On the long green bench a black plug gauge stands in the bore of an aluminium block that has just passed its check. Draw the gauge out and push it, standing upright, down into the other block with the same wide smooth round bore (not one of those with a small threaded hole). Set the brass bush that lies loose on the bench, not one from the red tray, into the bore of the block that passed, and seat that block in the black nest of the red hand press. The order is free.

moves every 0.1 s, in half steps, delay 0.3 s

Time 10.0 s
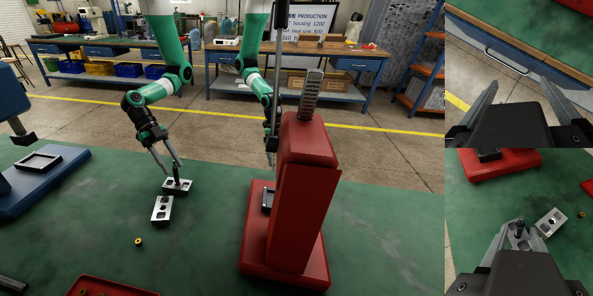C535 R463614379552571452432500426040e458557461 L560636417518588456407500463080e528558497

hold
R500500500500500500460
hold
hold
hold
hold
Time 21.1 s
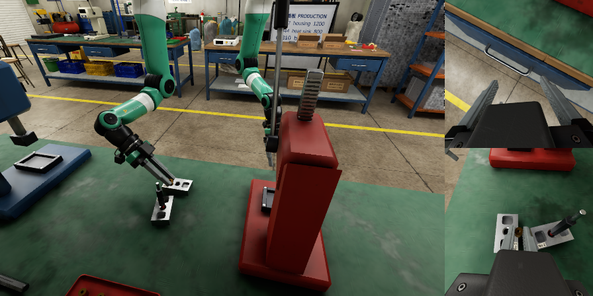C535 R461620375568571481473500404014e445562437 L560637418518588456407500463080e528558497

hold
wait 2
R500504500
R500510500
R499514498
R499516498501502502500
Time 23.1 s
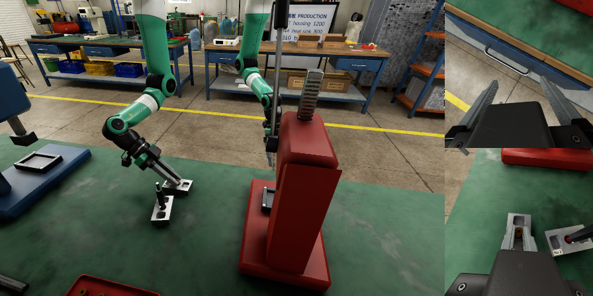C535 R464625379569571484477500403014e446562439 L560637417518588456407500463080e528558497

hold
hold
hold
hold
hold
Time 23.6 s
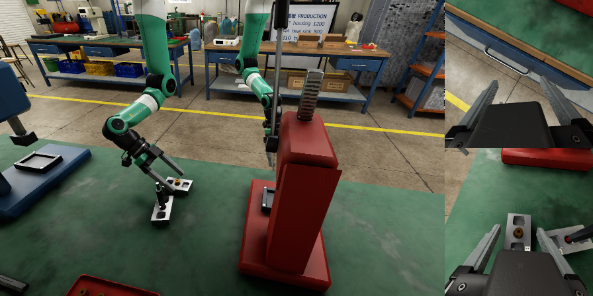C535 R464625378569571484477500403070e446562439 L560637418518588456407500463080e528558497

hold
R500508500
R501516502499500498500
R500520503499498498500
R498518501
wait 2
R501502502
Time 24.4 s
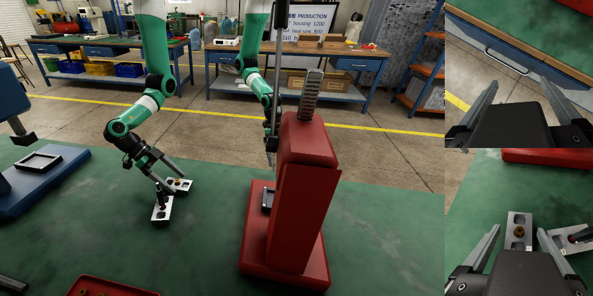C535 R464627379569570484478500403070e446562439 L560637418518588456407500463080e528558497

R501500502500500500460
R501500502500500500460
R500500500500500500460
R500500500500500500460
R500500500500500500460
R500500500500500500490
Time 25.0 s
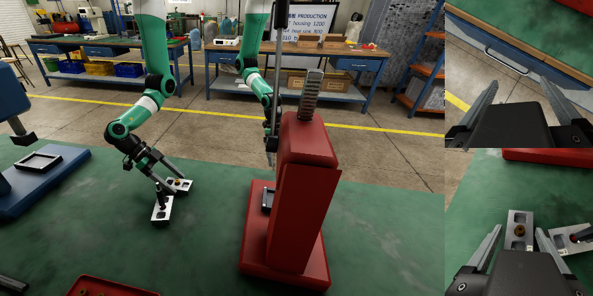C535 R464628379569570484478500402056e446562438 L560637417518588456407500463080e528558497

R500500500500500500490
R500500500500500500490
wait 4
R500488500
R502474499
R516462495
R536458487
R562460478499500498500
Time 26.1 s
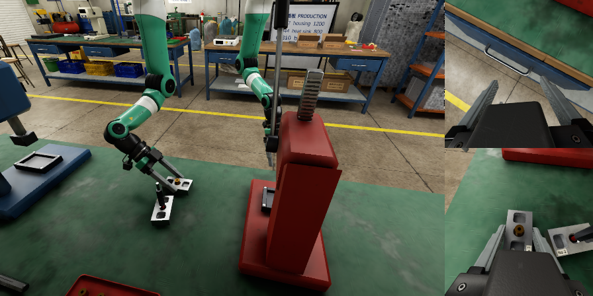C535 R464627379569571484478500402050e446562438 L560637418518588456407500463080e528558497

R583466472
R599472466
R609476463
R615478461
R617478460
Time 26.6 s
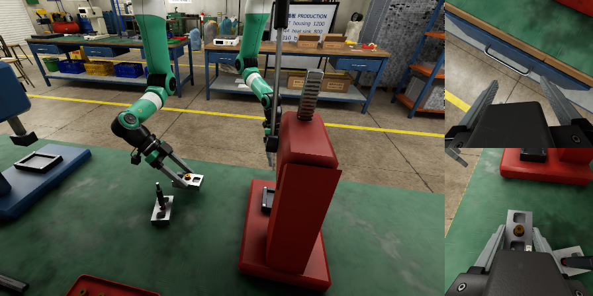C535 R476619375569571484478500402050e446562441 L560637418518588456407500463080e528558497

R617478460
R614478460
R614478460
R615480461
R617480460
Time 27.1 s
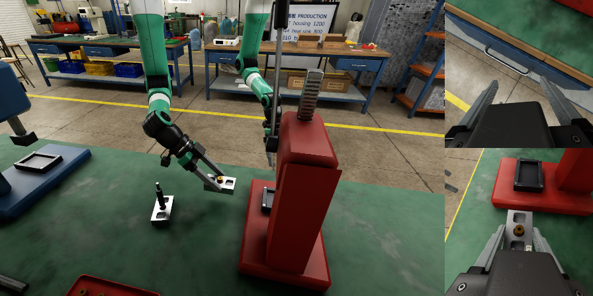C535 R502615366569571484478500402050e445562435 L560637418518588456407500463080e528558497

R617480460
R615482461
R608488465
R588496472
R562502481
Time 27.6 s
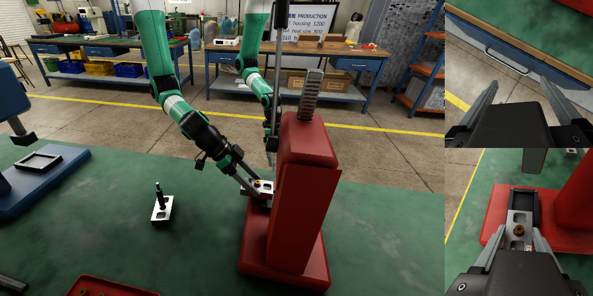C535 R529611358569571484478500402050e454560420 L560637418518588456407500463080e528558497

R532502489
hold
hold
hold
hold
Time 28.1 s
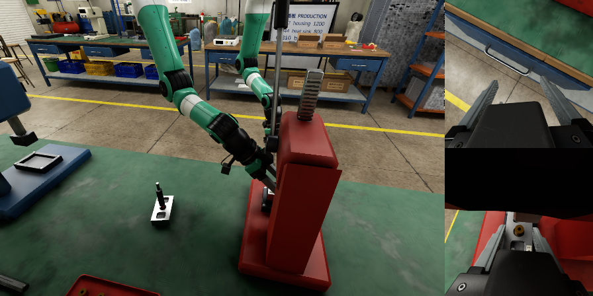C535 R545610353569571484478500402050e465554410 L560637418518588456407500463080e528558497

hold
R500502497
R502506496
R503508495499502498500
R502510496
R502512496
R500512497
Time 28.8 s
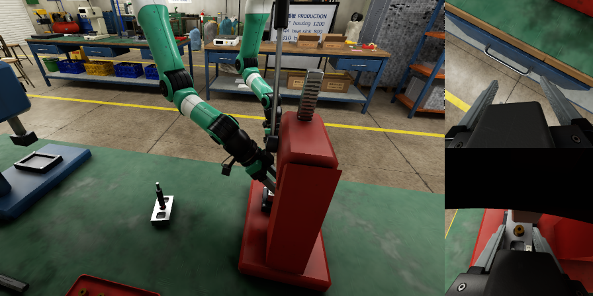C535 R545611353569570484478500402050e466554409 L560637418518588456407500463080e528558497

R500512497
R500512500
R500510500
R500506500
hold
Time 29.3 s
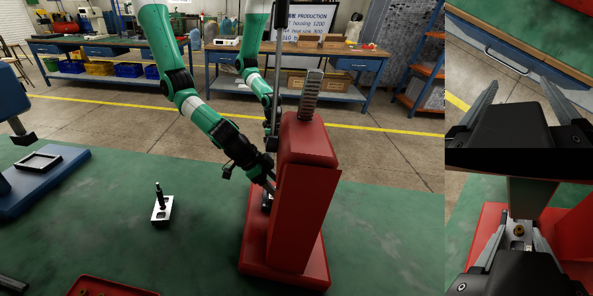C535 R546614352569570483477500403050e467553408 L560637418518588456407500463080e528558497

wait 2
R500498500500500500500
hold
R500498500
hold
R500500500500500500520
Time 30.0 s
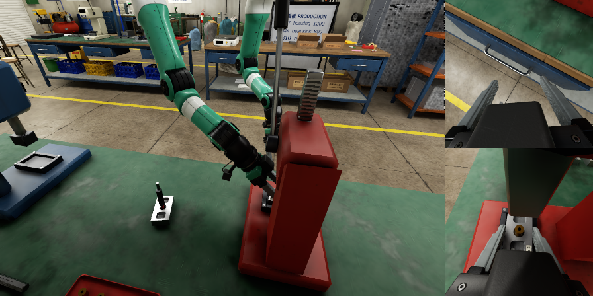C535 R546615352569570484477500403050e467553408 L560637417518588456407500463080e528558497

hold
hold
hold
R500500500
hold
R497496500
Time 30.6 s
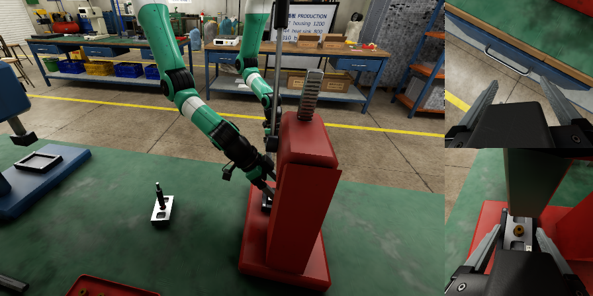C535 R546615352569570484477500403070e467553408 L560637417518588456407500463080e528558497

R483484504
R468472511
R453460525
R449456539
R449458561
R452464580
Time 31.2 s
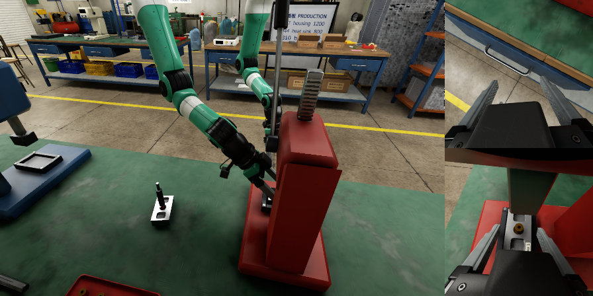C535 R543613353569570484477500403070e465554410 L560637417518588456407500463080e528558497

R456470592
R464478586
R478486556
hold
hold
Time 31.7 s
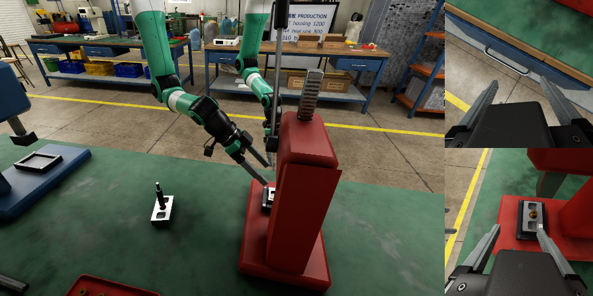C535 R531603367569571483476500403070e453561426 L560637418518588456407500463080e528558497

hold
hold
hold
hold
hold
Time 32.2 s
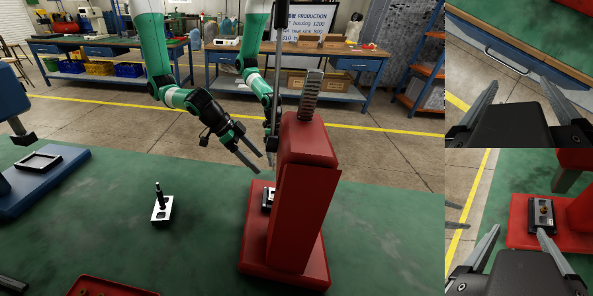C535 R529602374569570483477500403070e449562431 L560637417518588456407500463080e528558497

hold
hold
hold
hold
hold
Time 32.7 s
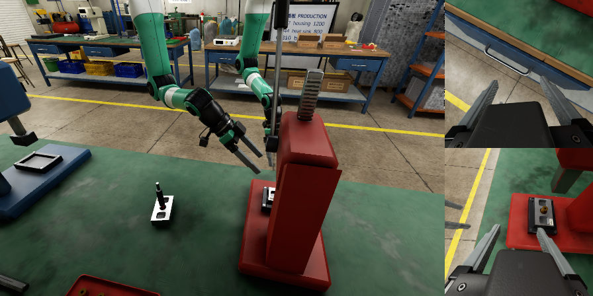C535 R529602374569570484477500403070e449562431 L560637418518588456407500463080e528558497

hold
hold
hold
hold
hold
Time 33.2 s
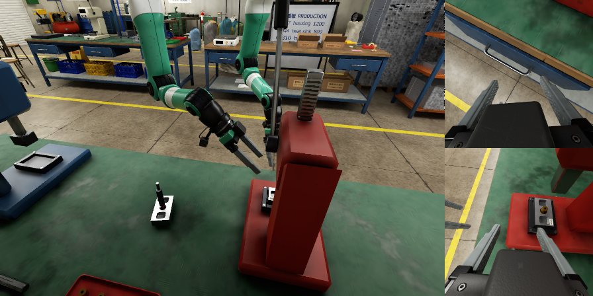C535 R529602374569570484477500403070e449562431 L560637417518588456407500463080e528558497

done
